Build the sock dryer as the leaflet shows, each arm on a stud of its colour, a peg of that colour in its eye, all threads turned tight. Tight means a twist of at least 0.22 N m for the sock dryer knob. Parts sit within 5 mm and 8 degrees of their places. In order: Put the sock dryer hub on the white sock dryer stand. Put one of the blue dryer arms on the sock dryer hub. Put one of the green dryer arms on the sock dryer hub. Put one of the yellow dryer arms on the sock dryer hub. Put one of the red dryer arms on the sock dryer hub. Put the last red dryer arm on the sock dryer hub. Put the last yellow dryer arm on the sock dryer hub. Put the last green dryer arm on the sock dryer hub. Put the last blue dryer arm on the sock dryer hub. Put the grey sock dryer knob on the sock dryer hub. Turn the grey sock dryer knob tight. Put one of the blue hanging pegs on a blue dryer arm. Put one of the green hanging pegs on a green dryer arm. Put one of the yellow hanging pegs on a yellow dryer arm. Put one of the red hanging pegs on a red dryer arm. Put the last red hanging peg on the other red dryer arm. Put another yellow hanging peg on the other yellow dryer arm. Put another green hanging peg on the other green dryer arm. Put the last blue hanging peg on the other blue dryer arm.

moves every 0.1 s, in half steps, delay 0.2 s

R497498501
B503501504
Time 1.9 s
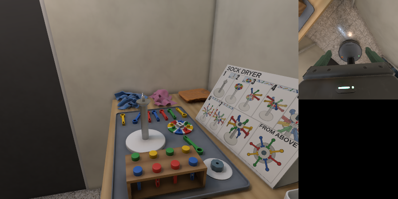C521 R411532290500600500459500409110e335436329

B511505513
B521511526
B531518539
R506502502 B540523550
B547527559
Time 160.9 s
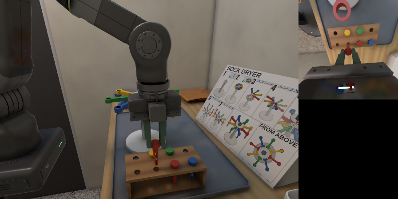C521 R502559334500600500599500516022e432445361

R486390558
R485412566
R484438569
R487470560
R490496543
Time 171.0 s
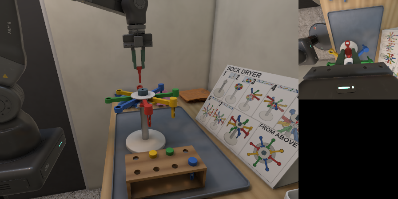C521 R489529418500600500599500516022e408437386

hold
hold
hold
R500498497
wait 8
R493510498
R490522497
R494532499
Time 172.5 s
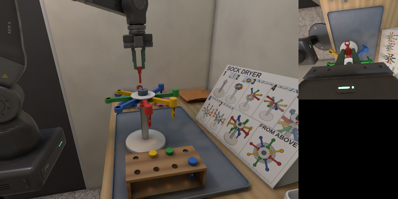C521 R489529417500600500599500516022e408437386

R497540500
R499546498
R499546498
R499540498
R499530498
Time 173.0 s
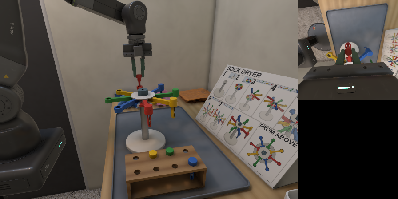C521 R488539417500600500599500516022e411438388

R499524498
R499522498
R499516498
hold
R499502498
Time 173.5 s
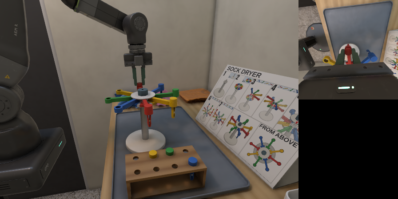C521 R488547417500600500599500516022e414440390

R496500498
hold
hold
R499500498
hold
R499500498500500500516
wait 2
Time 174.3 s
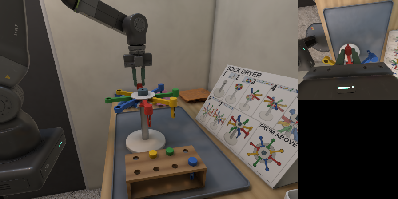C521 R488547417500600500599500516022e414440390

hold
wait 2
R497496500
R497486500
R498474497
R500462487503500500500
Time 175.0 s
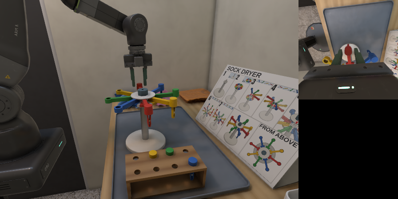C521 R488547417500600500599500516038e414440390

R502456473
R508464447506500501500
R511476422507500502500
R516482398508500501500
R519484386510500500500
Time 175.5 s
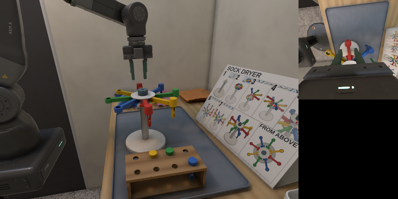C521 R489538412500600502599500516038e410438385

R519482378511500502500
R519482378510500503500
R518484381508500501500
R518490381511500502500
R517504382511500502500
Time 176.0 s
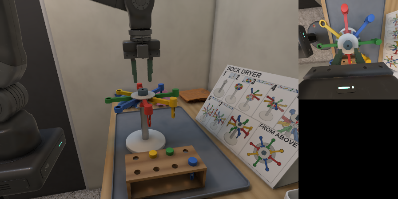C521 R494534382498599512599500516038e411437375

R518526387512500503500
R515556406514500502500
R512582429514500502500
R506602458511500502500
R502612479511502502500
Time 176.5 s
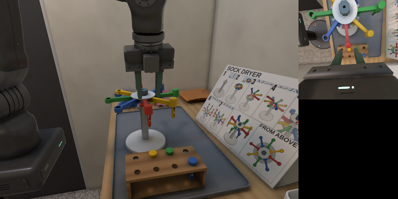C521 R499539352496597524599500516038e422441364

R498604494508502501500
R497586500506500501500
R497558502
R497534502
R497514502
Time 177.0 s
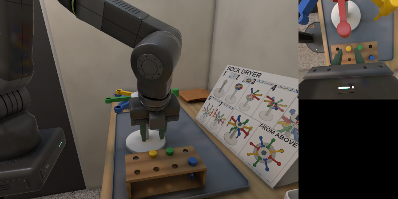C521 R500566345494594534599500516038e439450356

hold
hold
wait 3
R500498503
hold
hold
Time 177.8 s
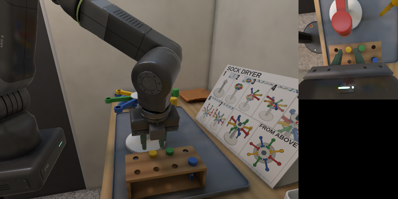C521 R500571345495594534599500516038e441452355

hold
R497506502
R497514502
R498526504
R498532501
R498528501
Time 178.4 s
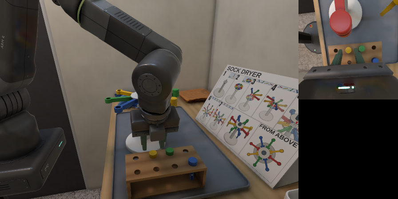C521 R500572346495594534599500516038e442453355

R497518500
R497508502
R498502501
hold
R497498500500500500462
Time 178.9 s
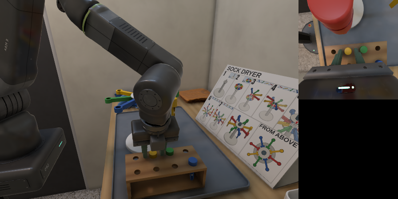C521 R500579346495594534599500516038e446455355

hold
hold
hold
hold
hold
hold
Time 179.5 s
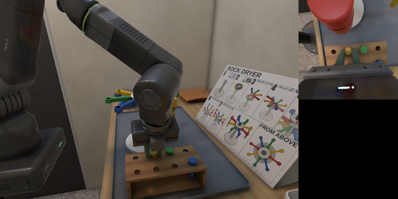C521 R500579346495594534599500516022e446455355

hold
R498486501
R498470501
R498444501
R498424501
R498406501
R497396502
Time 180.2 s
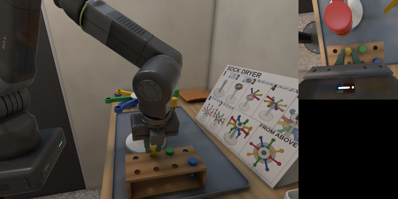C521 R500572346495594534599500516022e442453355

R497384502
R498374501
R498372501
R495380504
R487404520
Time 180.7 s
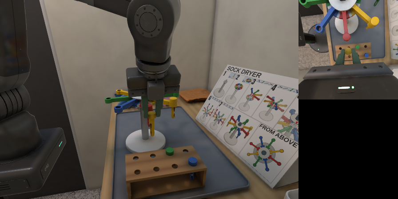C521 R500543346495594533599500516022e428444359

R479434538
R465468566
R451492592
R442502609
R436504615
